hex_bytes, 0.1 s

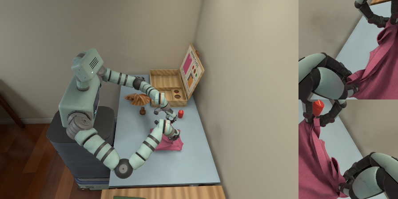R 160 921 595, -9 100 -3, 92 9 38, 1, tips 14 35 103, 17 48 105, 4 48 105. L 159 921 734, -6 100 1, -96 -6 27, 1, tips 14 -34 103, 17 -48 104, 4 -47 104. Base. Camera 1042, 1 70 72, 100 -2 0

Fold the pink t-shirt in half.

7DA86B85482F80D7FDFFF8008008008008008008008008007DD7958617DA7FA801FFF800800800800800800800800800800800800
